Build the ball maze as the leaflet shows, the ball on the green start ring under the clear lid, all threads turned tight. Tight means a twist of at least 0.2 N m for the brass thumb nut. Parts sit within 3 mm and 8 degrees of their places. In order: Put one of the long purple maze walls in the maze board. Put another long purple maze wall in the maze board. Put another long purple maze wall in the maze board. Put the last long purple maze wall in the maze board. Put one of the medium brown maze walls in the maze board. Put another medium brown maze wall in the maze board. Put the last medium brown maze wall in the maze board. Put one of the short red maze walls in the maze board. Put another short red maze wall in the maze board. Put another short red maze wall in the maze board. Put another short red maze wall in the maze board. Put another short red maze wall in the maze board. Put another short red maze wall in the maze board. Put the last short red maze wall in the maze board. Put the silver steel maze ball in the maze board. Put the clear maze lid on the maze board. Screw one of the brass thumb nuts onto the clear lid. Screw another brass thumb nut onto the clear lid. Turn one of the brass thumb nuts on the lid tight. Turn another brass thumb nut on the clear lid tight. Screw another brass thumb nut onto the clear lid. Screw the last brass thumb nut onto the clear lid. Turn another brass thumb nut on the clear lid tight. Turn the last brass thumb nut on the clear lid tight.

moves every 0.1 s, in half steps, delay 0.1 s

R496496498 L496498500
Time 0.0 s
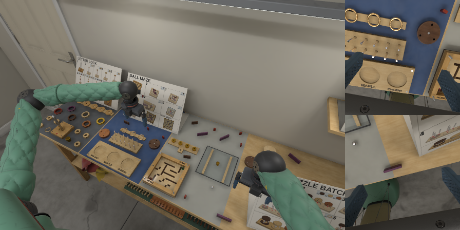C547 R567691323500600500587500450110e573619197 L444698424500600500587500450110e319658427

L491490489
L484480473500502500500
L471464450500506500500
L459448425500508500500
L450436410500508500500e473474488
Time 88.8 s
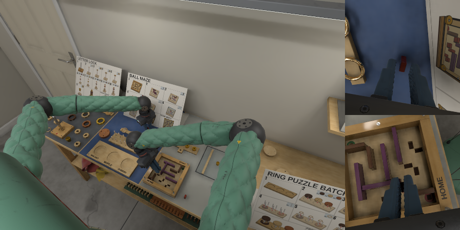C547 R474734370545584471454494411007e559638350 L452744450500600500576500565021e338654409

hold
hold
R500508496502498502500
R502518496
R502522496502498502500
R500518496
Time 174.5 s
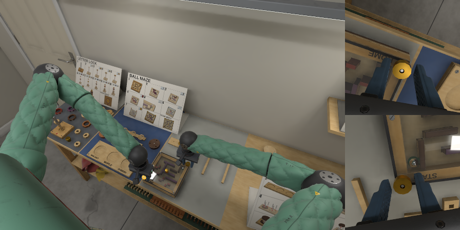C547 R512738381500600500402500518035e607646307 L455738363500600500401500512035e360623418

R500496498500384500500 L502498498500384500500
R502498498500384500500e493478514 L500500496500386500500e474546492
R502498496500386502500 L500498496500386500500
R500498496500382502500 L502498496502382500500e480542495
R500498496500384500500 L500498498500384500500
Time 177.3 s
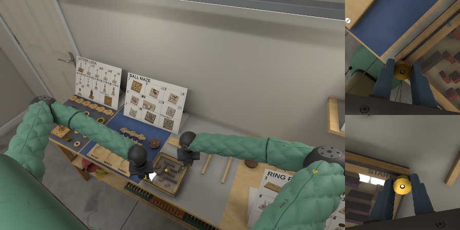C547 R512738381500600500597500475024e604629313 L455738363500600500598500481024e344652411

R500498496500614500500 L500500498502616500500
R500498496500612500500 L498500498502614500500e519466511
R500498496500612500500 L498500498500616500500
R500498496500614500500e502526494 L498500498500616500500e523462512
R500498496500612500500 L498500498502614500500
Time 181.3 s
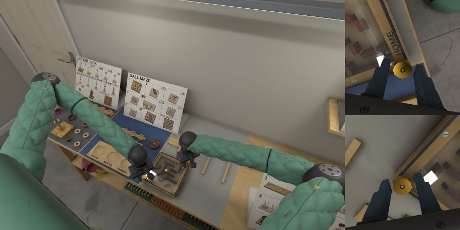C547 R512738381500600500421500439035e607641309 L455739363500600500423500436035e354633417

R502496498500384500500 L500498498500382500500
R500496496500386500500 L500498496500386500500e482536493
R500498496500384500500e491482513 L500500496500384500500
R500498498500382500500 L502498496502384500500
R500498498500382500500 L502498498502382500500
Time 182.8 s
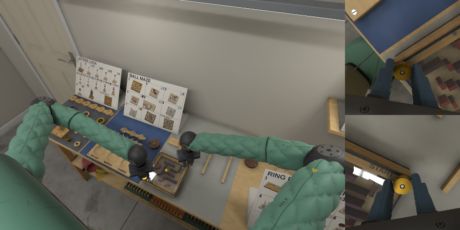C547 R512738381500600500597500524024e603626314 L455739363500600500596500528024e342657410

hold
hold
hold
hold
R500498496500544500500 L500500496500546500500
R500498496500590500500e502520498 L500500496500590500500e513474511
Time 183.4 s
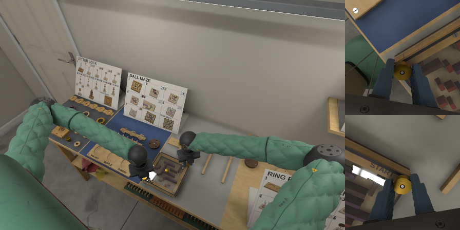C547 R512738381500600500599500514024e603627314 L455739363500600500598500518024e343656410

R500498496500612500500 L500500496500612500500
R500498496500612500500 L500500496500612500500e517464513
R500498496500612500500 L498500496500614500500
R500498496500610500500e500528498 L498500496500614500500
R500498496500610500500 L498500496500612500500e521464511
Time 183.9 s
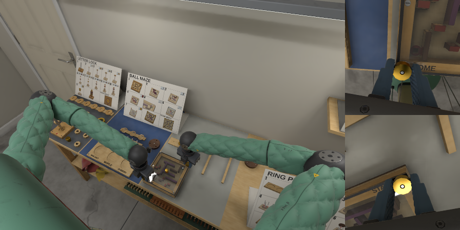C547 R512739381500600500557500418024e605632312 L456739363501600500560499420024e346647413

R502498496500612500500 L498500496500614500500
R502498496500612500500 L496500498500614500500
R502498496500614500500e500526498 L496500498502614502500e523462512
R500498496500612500500 L496500498502612502500
R502498496498612500500 L496500500502614502500e527458512
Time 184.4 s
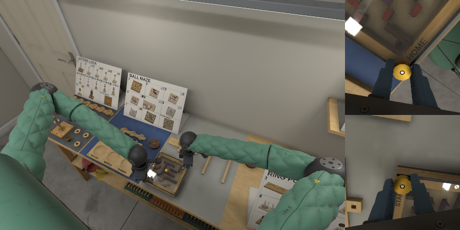C547 R512739381500600500461500408024e606637310 L456739363501600499466500406024e351638416

R502498496498610500500 L496500500502612502500
R500498496500614500500 L496500500502616500500e531454510
R500498496500614500500e500526496 L498500502502614500500
R500498496500614500500 L498500502502616500500
R500498496498612500500 L498500502502614500500
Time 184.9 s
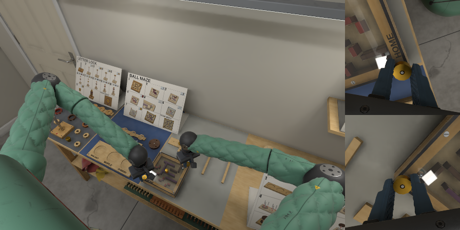C547 R512739381500600500401500484024e607644308 L456739362500600499402500480024e358627418

R500498496498612500500 L498500502504612500500e540456507
R500498496500612500500 L500500502504612500500
R500498496500610500500e498530494 L500498502502612500500
R500498496500612500500 L500498502502616500500
R500498496500612500500 L500498502502614500500e550444501
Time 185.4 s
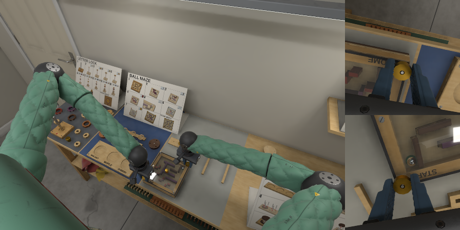C547 R512739381500600500433500575024e608651305 L455739363500600499430500572024e367615419

R500498496500614500500 L502498502502614500500
R500498496500614500500e496534494 L502498500502616500500
R500498496500612500500 L502498500502614498500
R500498496500604500511e496530494 L502498500500604498511
R500498496500568500500 L502498500500570500500
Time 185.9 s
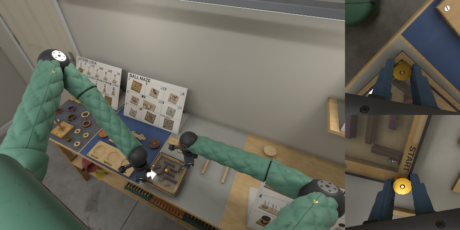C547 R512739381500600500523500597034e608659302 L455739363500600499518501598032e379600418

R500498496500528500500 L502498498502530500500
hold
R498496498500492500500 L500498498500492500500
R498496498500452500500 L498498498500454500500
R498498498500410500500e499476512 L498498498500412500500
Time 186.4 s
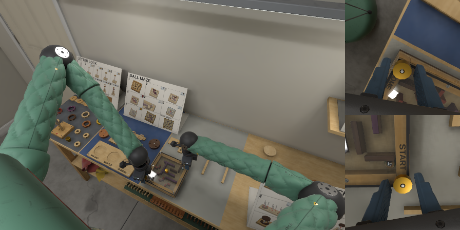C547 R512739380500600500515500599035e608659302 L456739363500600500511500599035e380600418

R500498500500390500500 L498498498500390500500
R500496500500382500500 L500498498500382500500
R500496498500384500500e497472514 L500498498500384500500
R500498496500384500500 L500500496500384500500
R500498498500384500500 L500500496502384500500e468552500
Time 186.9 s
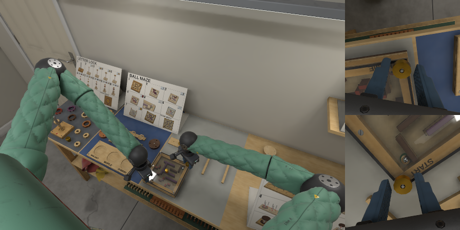C547 R512739381500600500424500565035e608651305 L455739363500600499421500562035e366615419

R500498498500384500500 L500498496502384500500
R500496498500384502500e495472514 L500496498500384500500
R500496496500384502500 L500498498500384500500
R500496498500384500500 L500498498500384500500e474548494
R500498498500382500500 L500500496500382500500
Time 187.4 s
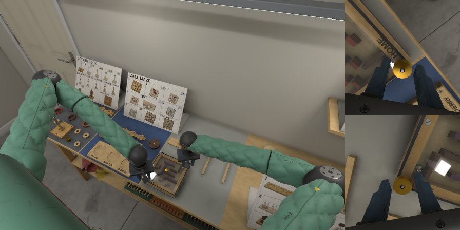C547 R512739381500600500410500457035e607643308 L455739363500600500412500453035e357628417

R500498498500382500500 L500498496500382500500e478544493
R502498496500386500500 L500498496500386500500
R502496496500386500500e493478512 L502496496500386500500e482540493
R500498496500382502500 L500500496500382500500
R500496498500380502500e491478513 L502498498500382500500e485540491
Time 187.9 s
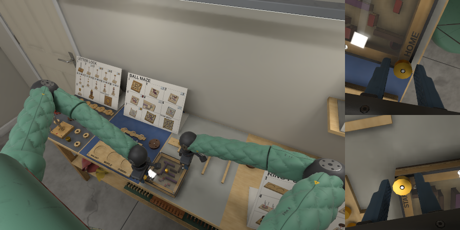C547 R512739381500600500481500402035e606637310 L455739363500600500485500401035e350639415

R500498498500382500500 L500498498500384500500
R500496498500386500500 L500498498500384500500e485534491
R500498496500384500500 L500500496500384500500
R502496498500384500500e491484511 L502498498502384500500
R500498498500384500500 L500498496500384500500
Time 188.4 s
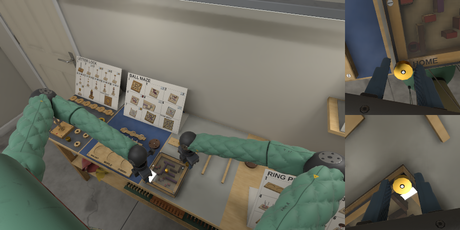C547 R512739381500600500575500434035e605631312 L455739363500600500578500437035e346649412

R500496498500384500500 L500496496500384500500e487536489
R500498496500388500500e491484511 L500498496500388500500
R502498498500406500500 L502498498500406500500
R500496498500428500465 L500498498500428500465
R500498496500460500500 L500500498500460500500
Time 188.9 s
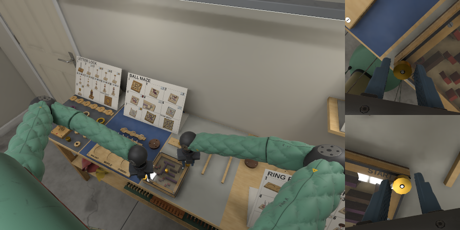C547 R512739381500600500599500517035e603626314 L455739363500600500598500521035e342657410

R500498498500484500500
L500498496502498500500
hold
hold
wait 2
R500498498500546500500 L500498496500546500500e509484509
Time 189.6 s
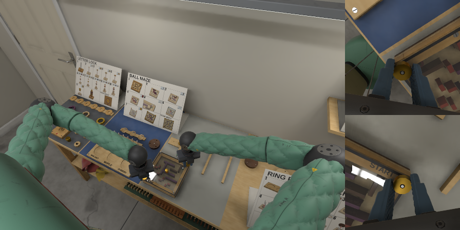C547 R512739381500600500597500524024e603626314 L455739363500600500596500528024e342657409

R500498498500592500500e502522498 L500498496500590500500
R500498498500612500500 L500498496500610500500
R500498498500614500500 L500498496500612500500e517464513
R500498498500612500500 L500498496500612500500
R500498498500612500500e502526496 L498498496500612500500
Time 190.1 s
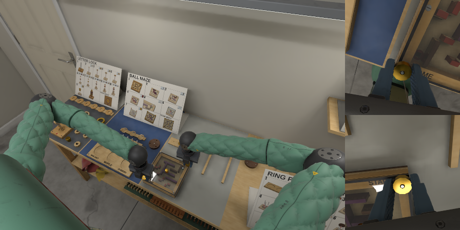C547 R512739381500600500585500447024e604631313 L456739363500600500587500451024e346649412

R502498496500614500500 L498498498500614500500
R502498496500612500500e502522496 L498498498500612500500
R502498496500612500500 L498498498500612500500e525464512
R502498496500612500500 L498496498502612500500
R502498496500612500500 L498496498502612502500
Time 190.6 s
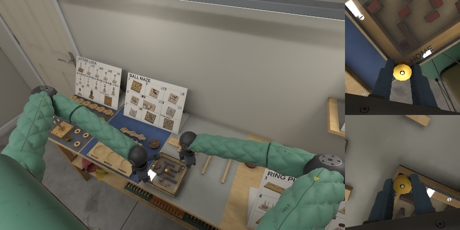C547 R512739381500600500499500400024e606636311 L456739363501600499503499400024e350640415

R502498496500612500500 L498496500502610502500e529462510
R502498496500612500500 L498496500502612500500
R502498496500612500500e500530494 L498496500502614500500e529454510
R500498496500614500500 L498496500502614500500
R500498496500614500500e498524498 L498496500502612500500
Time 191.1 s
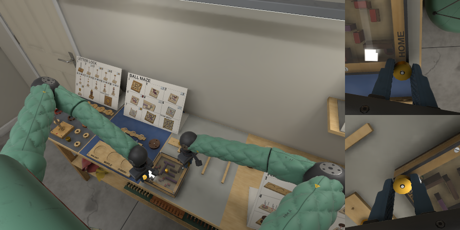C547 R512739381500600500415500447024e607643308 L456739363500600499417500444024e356630417

R500498496498612500500 L498496500502610500500e536454506
R500498496498612500500 L500496500502612500500
R500498496500614500500 L500496500502614500500
R500498496500610500500 L500496500502612500500e540452505
R500498496500612500500 L500496500502612500500e548446503
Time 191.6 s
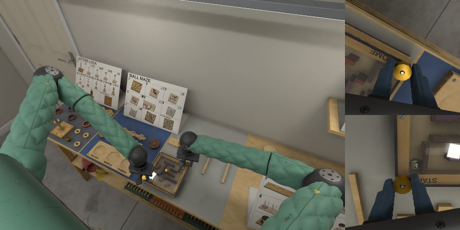C547 R512739381500600500410500544024e608650306 L455739363500600499408500539024e365618419

R500498496500610500500 L500496500502610498500
R500498496500612500500e496534494 L502496500502612498500
R500498496500612500500 L502496500502614500500
R500498496500614500500e496532494 L502496500502612500500
R500498496500604500511 L502496500500604500511
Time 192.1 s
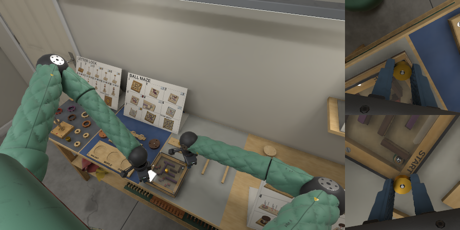C547 R512739381500600500489500599024e608657303 L455739363500600500485500599024e377604418

R500498496500566500500 L502496500500566500500
R500498496500528500500 L502496498502528500500
L498496498
R498496498500492500500 L498498498500492500500
R498496498500454500500 L498498498500456500500
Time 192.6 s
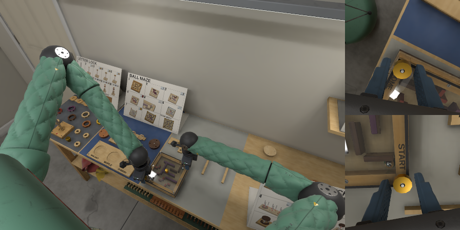C547 R513739381500600500528500596035e608660302 L455739363500600500524500597035e381599418

R498498498500414500500e497476514 L500498498500416500500
R498498498500392500500 L500498496500392500500
R500496500500388500500 L498498498500386500500e456556503
R500498498500390500500 L498498498500390500500
R500496498500388500500e495472516 L500498498502388500500
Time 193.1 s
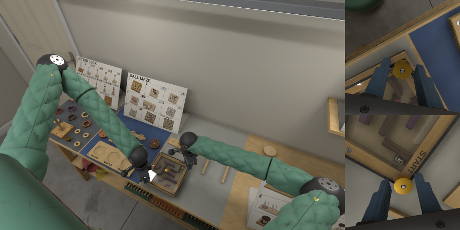C547 R512739381500600500442500582035e608653304 L455739363500600499438500579035e369612419

R500498496500390500500 L500498496502390500500
R502496498500386500500 L502498496500386500500
R500498498500386500500e495476514 L500498498500386500500e468550496
R500496498500388500500 L500498498500388500500
R500496498500388500500 L500498496500390500500
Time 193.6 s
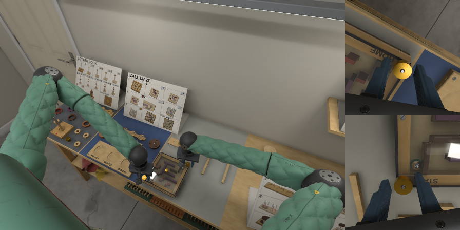C547 R512739381500600500400500496035e607645307 L455739363500600500400500491035e359625418

R500498496500388500500e493478514 L500500496500388500500e476548496
R500496498500388502500 L502498496502388500500
R502498498500388502500 L502498498502388500500e480540495
R502498498500390500500 L500498498500390500500
R500498496500390500500e491480513 L500498498500390500500e480538493
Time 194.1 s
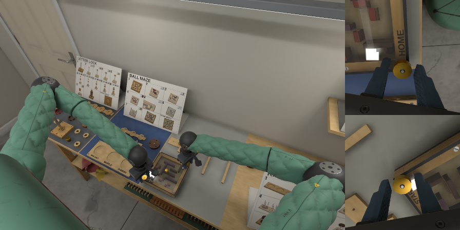C547 R512739381500600500450500414035e606639309 L455739363500600500453500412035e352636416

R498496496500388500500 L500498496500388500500
R500496498500388500500 L500498496500388500500e482534493
R500498498500388500500 L500498496500388500500
R502498498500390500500e491480513 L502498498500390500500
R502498496500390500500 L502498498500390500500e485536491
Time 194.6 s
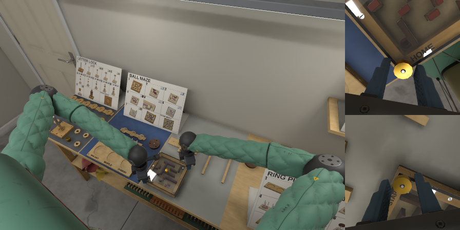C547 R512739381500600500536500407035e605633312 L455739363500600500540500409035e347646413

R500496498500388500500 L500498498500388500500
R500494498500388500500 L500496498500388500500e487530489
R500500496500390500500 L500500496500388500500
R500498496500390500500 L502496496502390500500e491532491
R500498496500388500500 L500498496500390500500
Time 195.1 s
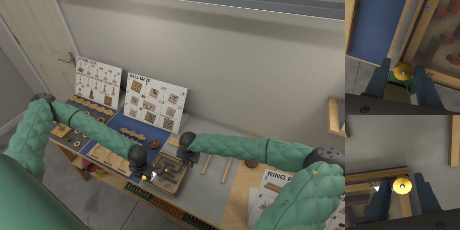C547 R512739381500600500599500490035e603627314 L455739363500600500600500495035e343655411

R500496498500388500500 L500498498500388500500e491530489
R500496498500394500500 L500500498500394500500
R500496498500414500500 L502498498502414500500
R502498496500444500465 L500498496500444500465
R502498498500470500500 L500496496500472500500e502504498
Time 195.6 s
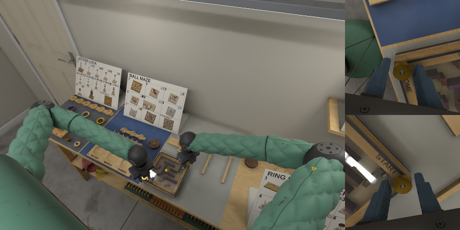C547 R512739381500600500576500565035e603624315 L455739363500600500572500569035e340662408

L502496496500490500500
hold
hold
hold
hold
R500498498500544500500e498508504 L502498496500544500500
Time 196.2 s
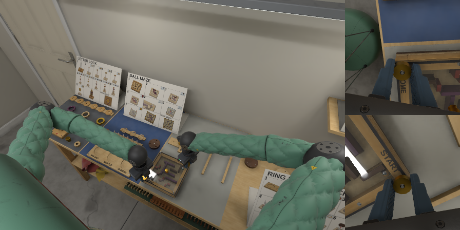C547 R512739381500600500572500569024e602624315 L455739363500600500569500573024e340662408

R500498498500588500500 L502498496500588500500
R500498496500606500500 L502498496500608500500e513468515
R500498496500608500500 L502498496500612500500
R500496498500610500500e502522498 L500498496500614500500e517466513
R500496498500610500500 L500496496500612500500
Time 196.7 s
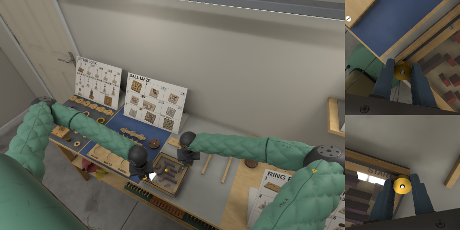C547 R512739381500600500598500479024e604628314 L455739363500600500598500483024e344655411

R500496498500608500500 L500496496500610500500e517464513
R500496498500610500500 L498496496500610500500
R502496496500612500500e502524498 L498496496500612500500e517464511
R502496496500610500500 L498496498500612500500
R502496496500608500500 L498496498500608500500e521460511
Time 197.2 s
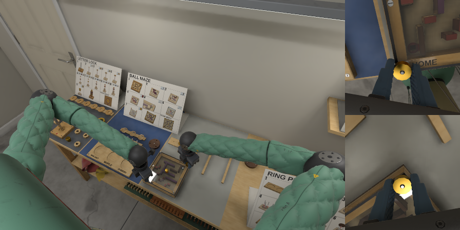C547 R512739381500600500546500411024e605633312 L456739363500600500549500413024e347646413

R502496496500612500500 L498496498500610500500
R502496496500610500500e500528496 L498496498502610500500
R502496496500610500500 L498496498502612500500
R502496496500610500500e500524498 L498496500502612502500e527460510
R502496496500612500500 L498496500502612502500e531454512
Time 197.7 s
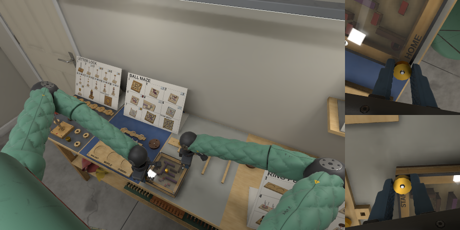C547 R512739381500600500452500413024e606639309 L456739363501600499454500411024e352637416

R502496496498608500500 L498496500502608500500
R502496496498608500500 L498496500502608500500
R500496496500612500500e500524496 L498496500502610500500e532456508
R500496496500612500500 L498496500502612500500
R500496496500610500500 L500496500502612500500
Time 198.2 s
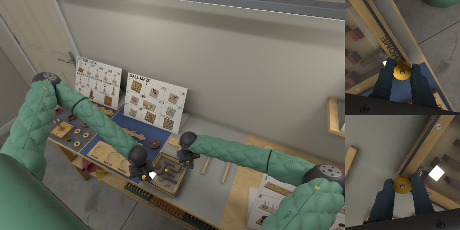C547 R512739381500600500400500491024e607644308 L455739363500600499401500488024e359626418

R500496496500610500500 L500496500502612500500e540448507
R500496496498610500500 L500496500502610500500
R500496496500608500500e498532494 L500496500502608500500
R500496496500612500500 L500496500502612500500
R500496498500610500500e498528494 L500496500502610500500
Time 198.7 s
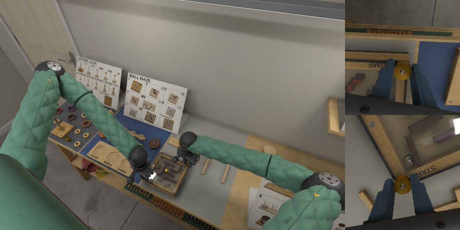C547 R512739381500600500436500577024e608652305 L455739363500600500434500576024e368613419

R502496498500612500500 L500496498500612500500
R502498496500604500500 L500496498500606500500
R500498496500568500500 L500496498500568500500
L500496498502530500500
hold
